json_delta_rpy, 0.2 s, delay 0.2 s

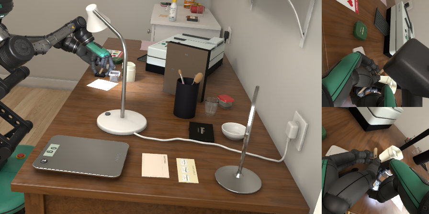R 484 91 15, 0 -4 -100, 100 -4 0, 37, tips 15 20 124, 24 72 125, 6 71 125, -10 43 56, -22 42 51. L 500 141 70, 87 -49 -5, -39 -74 55, 0, tips 15 -42 124, 23 -55 125, 6 -53 125, -11 -43 56, -22 -42 51. Base. Camera 737 -1382 529, 1 91 -41, 100 3 9

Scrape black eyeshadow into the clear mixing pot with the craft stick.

{"right": {"grip": 0.23}, "left": {"position": {"x": 0.0, "y": -0.4, "z": 0.0}}}
